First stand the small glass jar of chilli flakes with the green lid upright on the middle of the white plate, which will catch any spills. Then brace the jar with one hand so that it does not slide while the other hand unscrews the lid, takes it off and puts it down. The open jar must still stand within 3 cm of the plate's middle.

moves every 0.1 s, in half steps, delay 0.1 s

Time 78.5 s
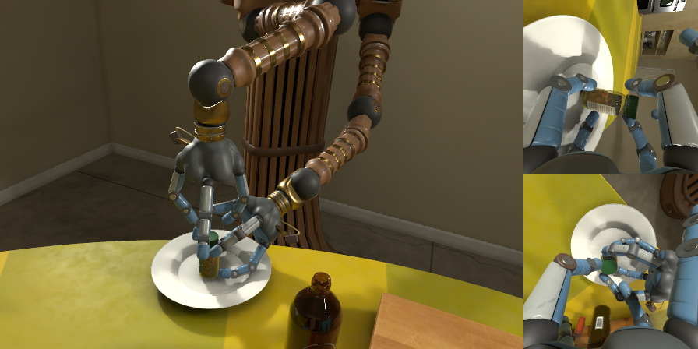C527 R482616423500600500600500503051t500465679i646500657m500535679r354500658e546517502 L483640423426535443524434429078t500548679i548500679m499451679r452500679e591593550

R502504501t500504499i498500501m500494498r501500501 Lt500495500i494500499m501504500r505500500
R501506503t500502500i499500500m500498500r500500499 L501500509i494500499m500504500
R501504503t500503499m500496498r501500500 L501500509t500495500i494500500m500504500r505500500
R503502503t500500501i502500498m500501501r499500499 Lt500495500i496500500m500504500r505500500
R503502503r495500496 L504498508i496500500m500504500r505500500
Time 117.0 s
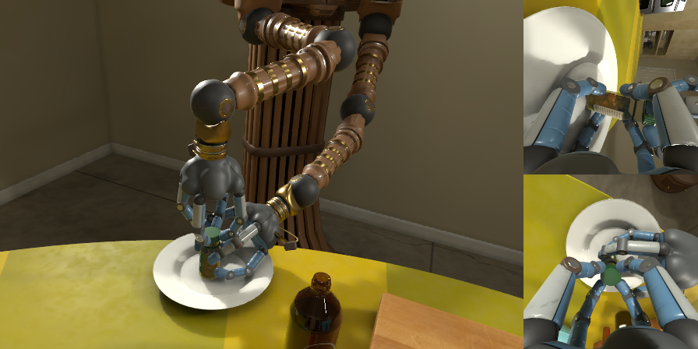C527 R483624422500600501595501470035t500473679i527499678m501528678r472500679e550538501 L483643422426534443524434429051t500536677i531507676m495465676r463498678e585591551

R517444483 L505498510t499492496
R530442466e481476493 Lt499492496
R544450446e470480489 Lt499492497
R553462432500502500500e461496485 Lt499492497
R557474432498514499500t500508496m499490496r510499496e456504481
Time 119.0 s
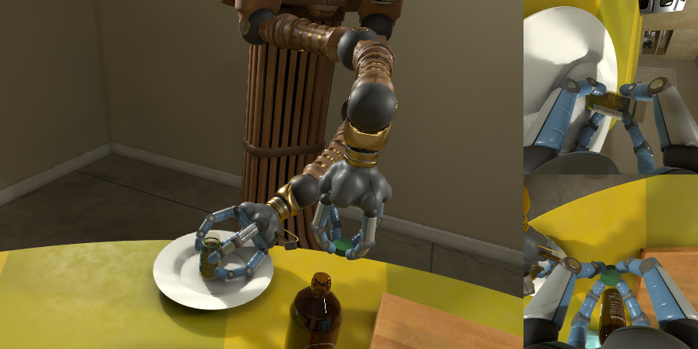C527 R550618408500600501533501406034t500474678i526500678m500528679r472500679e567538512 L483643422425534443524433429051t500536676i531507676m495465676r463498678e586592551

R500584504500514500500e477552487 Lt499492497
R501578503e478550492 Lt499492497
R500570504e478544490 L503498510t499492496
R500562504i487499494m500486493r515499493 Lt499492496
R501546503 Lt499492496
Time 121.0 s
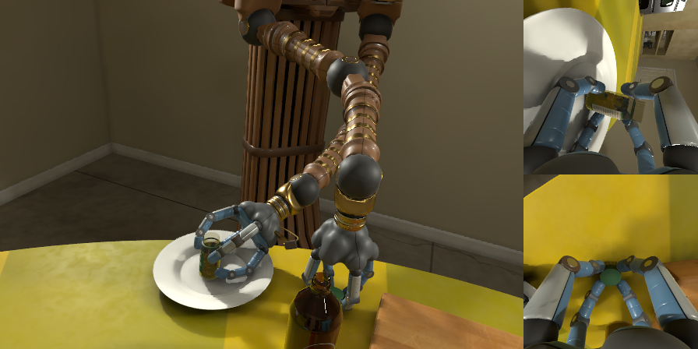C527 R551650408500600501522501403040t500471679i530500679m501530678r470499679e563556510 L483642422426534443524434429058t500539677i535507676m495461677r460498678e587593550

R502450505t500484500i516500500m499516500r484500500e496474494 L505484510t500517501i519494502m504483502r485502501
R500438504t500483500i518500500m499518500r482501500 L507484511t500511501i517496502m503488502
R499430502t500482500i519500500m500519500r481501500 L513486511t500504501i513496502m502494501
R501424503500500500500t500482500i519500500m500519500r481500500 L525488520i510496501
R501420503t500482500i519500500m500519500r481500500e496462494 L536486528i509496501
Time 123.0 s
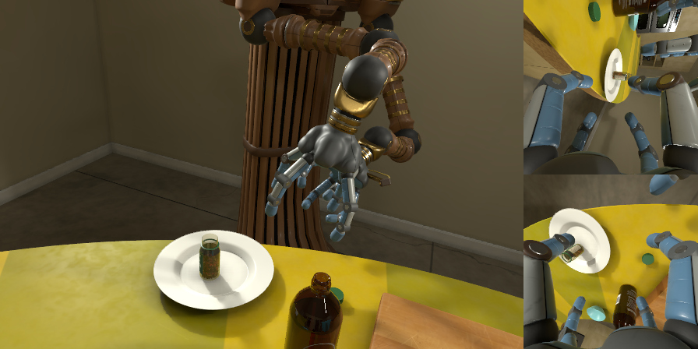C527 R530607425470595492559513420170t500405679i594500679m500595679r406500679e586540528 L549627467434537435531434431091t500555679i557500679m500445679r445500679e649632594

R462502528504482518500 L601488531503494499500
R460508526504482518500 L602488530503494497500e533508549
R462516522504482518500 L604488526503494497500e535502545
R464526516506482519500 L604488526503494497500e531502543
R468532512506482519500 L602488525503494499500e528502540
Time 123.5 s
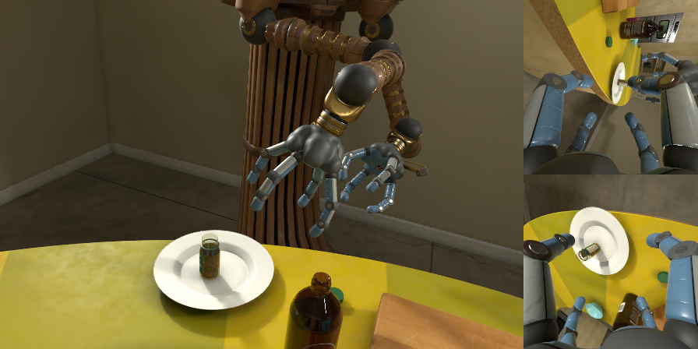C527 R520610431456589489569526433170t500405679i594500679m500595679r406500679e591548535 L577624475438539431534435432091t500555679i557500679m500445679r445500679e656637611

R474538507506482517500e499546508 L596490523503496499500
R477540504506482517500e497544507 L586492521501496496500
R478542501503488514500e493542502 L577492518
R479542499503494510500 L565492516
R482536497 L537494510
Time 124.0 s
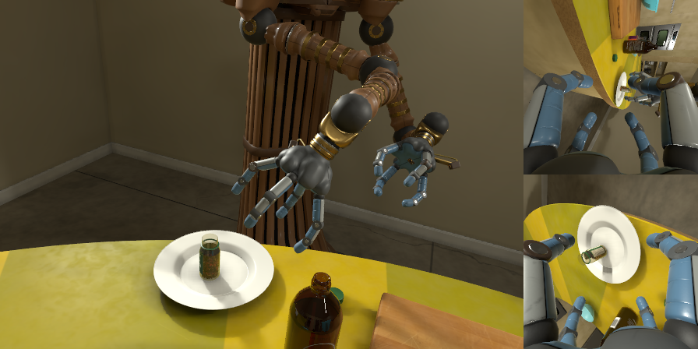C527 R513621432445582486573540445170t500405679i594500679m500595679r406500679e591559538 L601622481442540429536435433091t500555679i557500679m500445679r445500679e661638622

R485530499500498500500 L511498504
R489518500
hold
hold
hold
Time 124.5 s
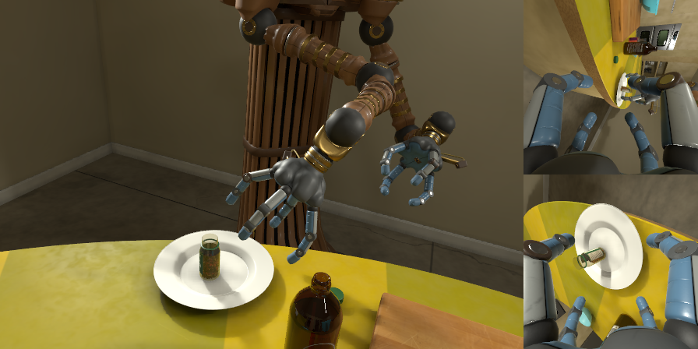C527 R510626431444582486574541446170t500405679i594500679m500595679r406500679e590564537 L605621482442540429536435433091t500555679i557500679m500445679r445500679e663638624

R499498502
hold
R497500501
R496500500 L496498500
hold
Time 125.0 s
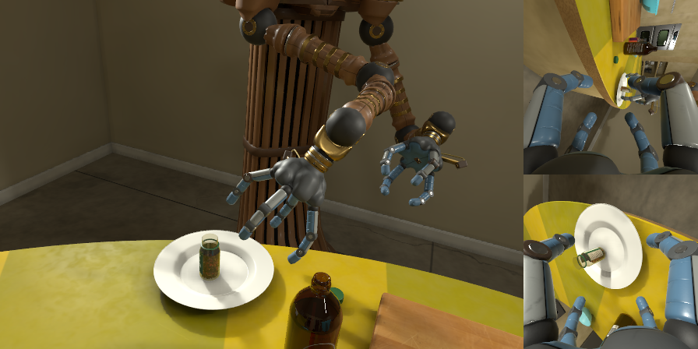C527 R510626431444582486574541446170t500405679i594500679m500595679r406500679e590564537 L605621482442540429536435433091t500555679i557500679m500445679r445500679e663638624

hold
hold
R493518502
R487538500
R484546498e485522490
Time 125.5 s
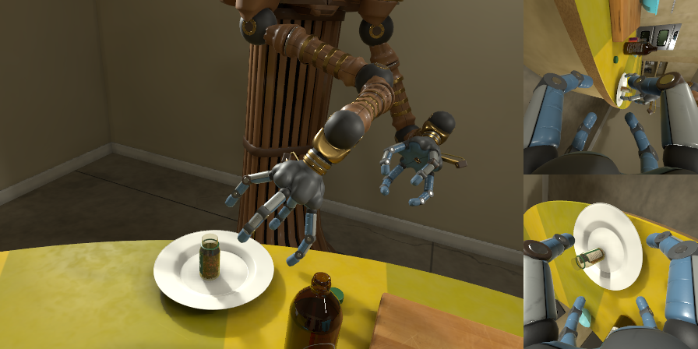C527 R510629431444582486574541446170t500405679i594500679m500595679r406500679e589565537 L604621481442540429536435433091t500555679i557500679m500445679r445500679e663638624

R484542496e485518490
R486532497e486516491
R487524500
R485512501
R482504497
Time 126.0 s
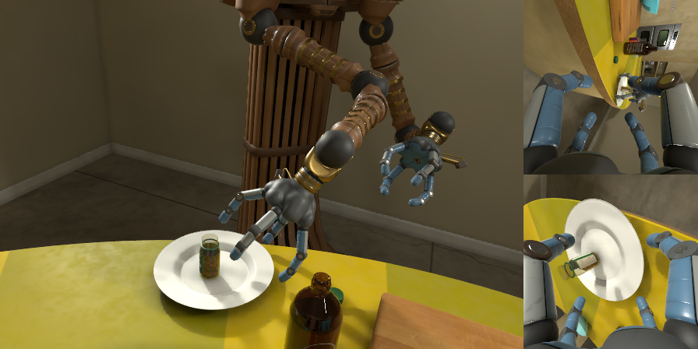C527 R506639430444582486574541446170t500405679i594500679m500595679r406500679e586569535 L604621481442540429536435433091t500555679i557500679m500445679r445500679e663638624

R482500497
R482498497
R479498499
R475498497499500502500
R470498495499500504500
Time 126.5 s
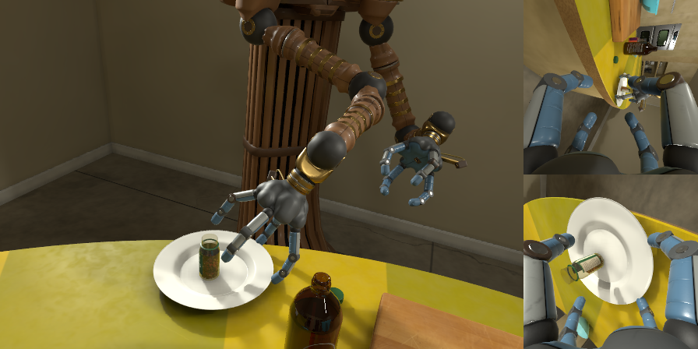C527 R502639428444582486574541446171t500405679i596500679m501596679r406500679e584570533 L604621481442540429536435433091t500555679i557500679m500445679r445500679e663638624

R464498493
R456498492499500504500e479502477
R450498490i498500501m499498501
R447498489499500504500i497500501
R445498488498500506500
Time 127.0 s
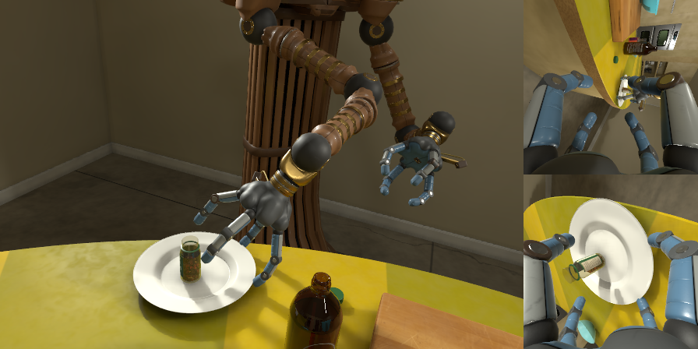C527 R491638426442580486572543446171t500405679i596500679m501596679r406500679e580571529 L604621481442540429536435433091t500555679i557500679m500445679r445500679e663637624

R445498488i497499500m499497500
R447496489497500503500i497499500m499497500e472504477
R450496490498500506500e474504478
R458496493m499497500
R466496494
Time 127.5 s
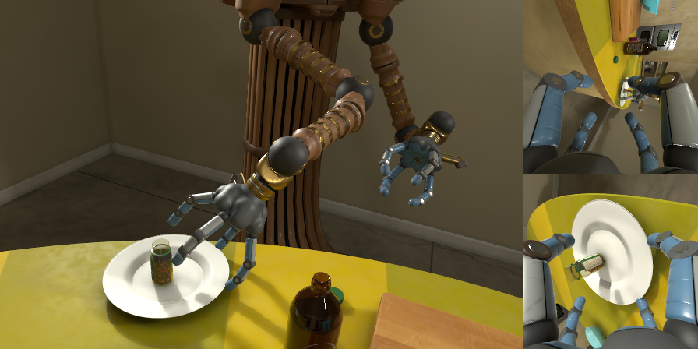C527 R477638422439578486570545445171t500405679i595500679m500596679r406500679e573572523 L604621481442540429536435433091t500555679i557500679m500445679r445500679e663638624

R472496496497500503500
hold
Rm500496501
R499498502
hold
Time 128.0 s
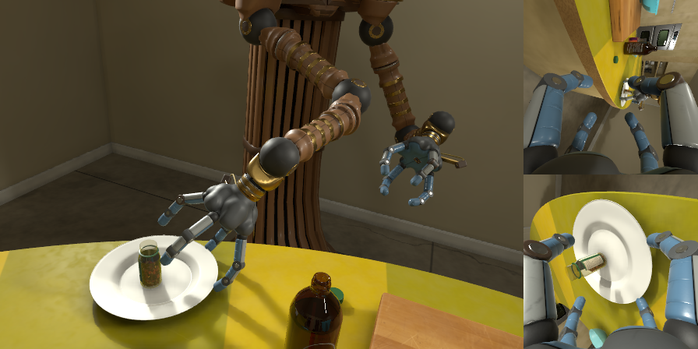C527 R472638421438577485570546445170t500405679i594500679m500595679r406500679e570573521 L604621481442540429536435433091t500555679i557500679m500445679r445500679e663638624

hold
Ri498500501
hold
R489498500
R480498497
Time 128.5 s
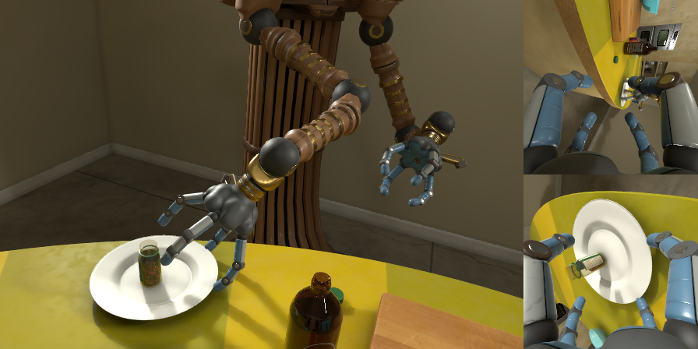C527 R472638421438577485570546445170t500405679i595500679m500595679r406500679e570573521 L604621481442540429536435433091t500555679i557500679m500445679r445500679e663638624

R466498494499500502500
R456498492499500504500
R446498491499500504500e467504479
R438496488498498506500e461502473
R431496485498498506500m499498500
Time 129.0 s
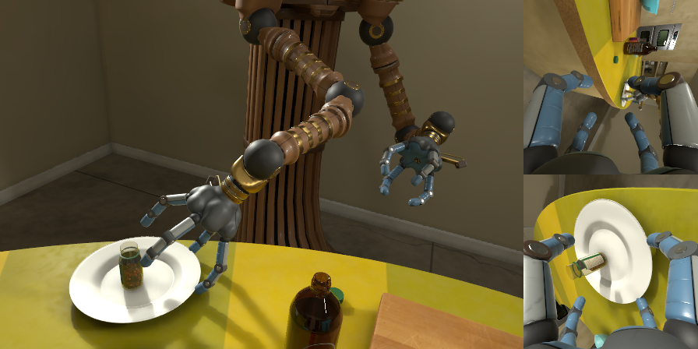C527 R462637418436575484569547445170t500405679i595500679m500594679r406500679e565574517 L604621481442540429536435433091t500555679i557500679m500445679r445500679e663638624

R426498485498500506500
R423496484498500506500
R419496483497500507500e441508469
R417496482497500507500i497500500e438506471
R419496483495498507500m500498501e440508473
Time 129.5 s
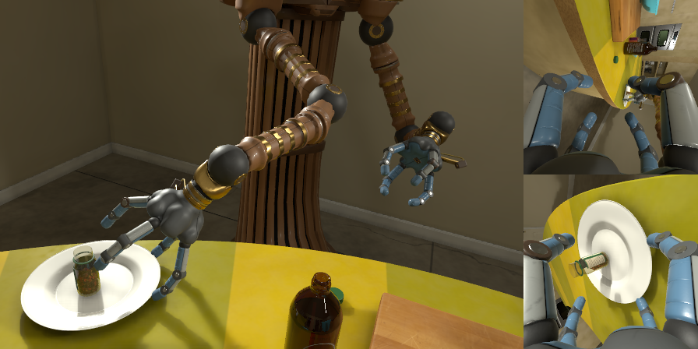C527 R441637413432571484566551444170t500405679i595500679m500594679r406500679e551575509 L604621481442540429536435433091t500555679i557500679m500445679r445500679e663638624

R419496483495498507500e438510477
R419494483497500507500i498500500e432508477
R421496483498500506500
R423496484
R426496485497498503500
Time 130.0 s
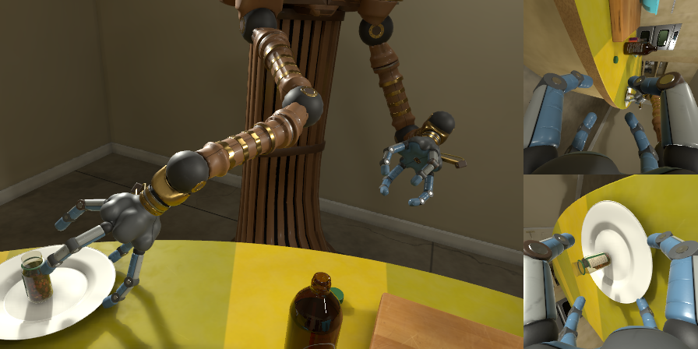C527 R419637407428568483563553444171t500405679i595501679m500596679r406500679e534576502 L604621481442540429536435433091t500555679i557500679m500445679r445500679e663638624

R430496487
R438496488i497499501e433494484
R446494491m500496501e441490487
R456494492
R463496495
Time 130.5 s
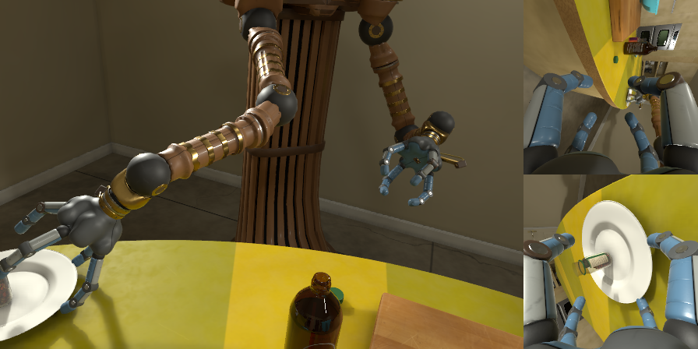C527 R401637403428567482563553444170t500405679i595500679m500595679r406500679e517575498 L604621481442541429536435433091t500555679i557500679m500445679r445500679e663637624

R474496497m499497500
R480494497
R485494499
R491496501i498500500
hold
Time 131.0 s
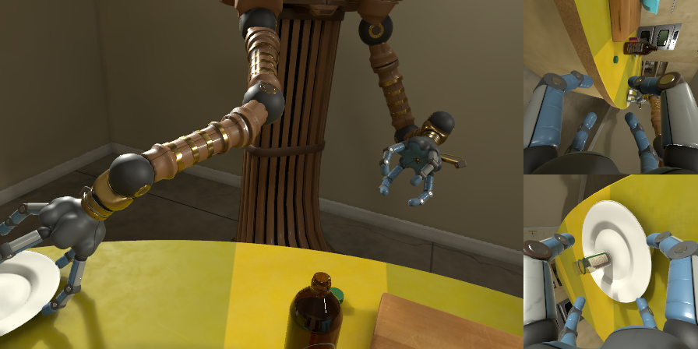C527 R395637401428567482563553444169t500405679i594500679m500594679r406500679e508574497 L604621481442541429536435433091t500555679i557500679m500445679r445500679e663637624

hold
R501496503500500500500
hold
hold
R514492507i499500501m500499500
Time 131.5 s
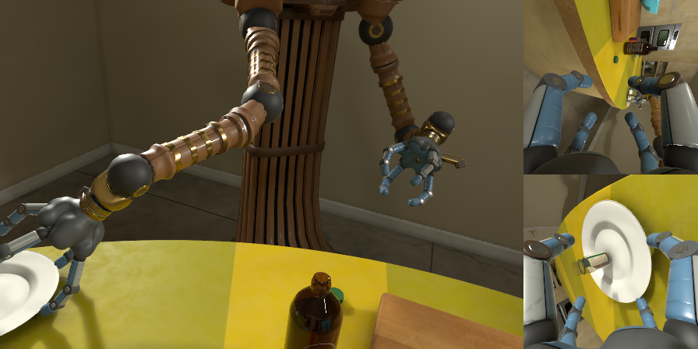C527 R395637401428567482563553444169t500405679i594500679m500594679r406500679e507574497 L604621481442541429536435433091t500555679i557500679m500445679r445500679e663637624

R528488510
R542482513
R552476515i501500500m500501500e552492502
R564462517
R570448520m500502500
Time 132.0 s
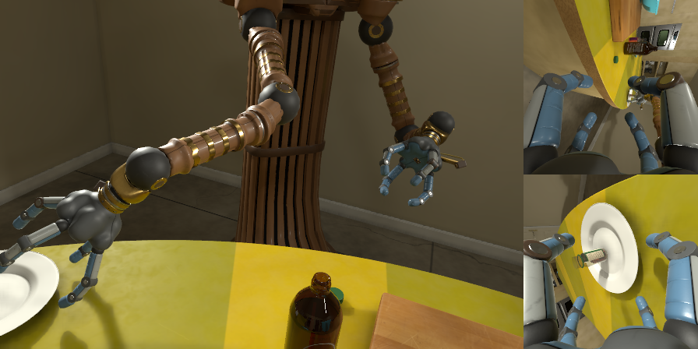C527 R404633403428567481564553444169t500405679i594500680m500593679r406500679e518574498 L604621481442541430536435433091t500555679i557500679m500445679r445500679e663637624

R567438521m500501500
R563434519
R561432519e557472508
R558434515e550470508
R554440516e545474510
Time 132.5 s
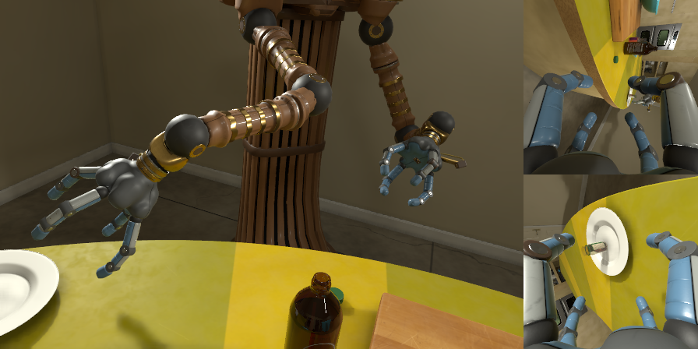C527 R422616408428567481564553444170t500405679i594500679m500594679r406500679e539568501 L604621481442541430536435433091t500555679i557500679m500445679r445500679e663638624

R548446514e537480510
R541452511e529484509
R533460510e524486509
R518476509
hold
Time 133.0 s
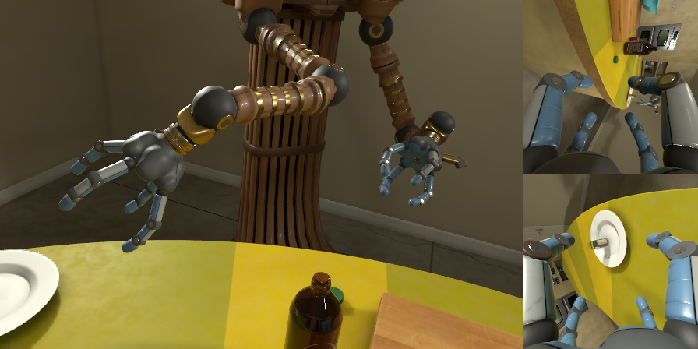C527 R433604411428567481564553444170t500405679i594500679m500594679r405500679e550561504 L604621481442540429536435433091t500555679i557500679m500445679r445500679e663637624

R499498502
hold
hold
hold
hold
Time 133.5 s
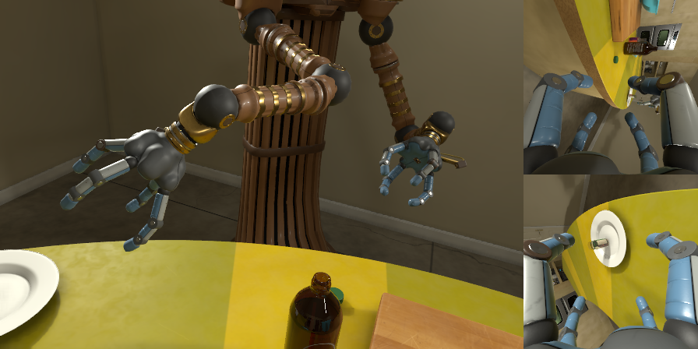C527 R433604411428567482563553444170t500405679i594500679m500594679r406500679e551561504 L604621481442540429536435433091t500555679i557500679m500445679r445500679e663638624

hold
hold
hold
hold
hold
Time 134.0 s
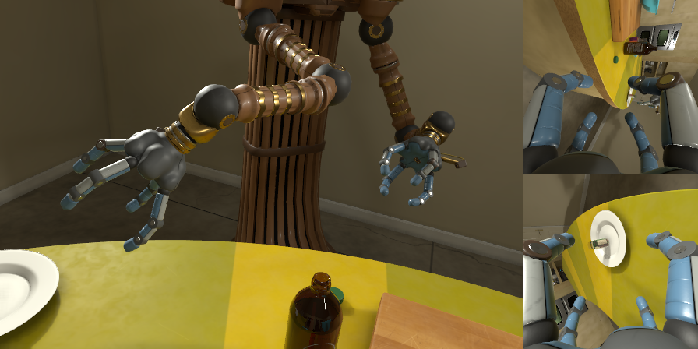C527 R433604411428567482563553444170t500405679i594500679m500594679r406500679e551561504 L604621481442540429536435433091t500555679i557500679m500445679r445500679e663638624

hold
hold
hold
hold
hold
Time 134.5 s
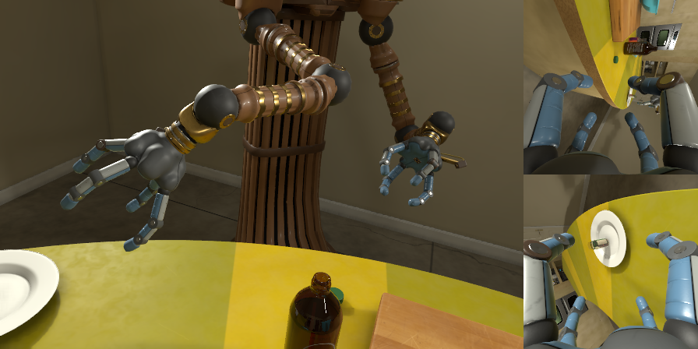C527 R433604411428567482563553444170t500405679i594500679m500594679r406500679e551561504 L604621481442540429536435433091t500555679i557500679m500445679r445500679e663638624

done
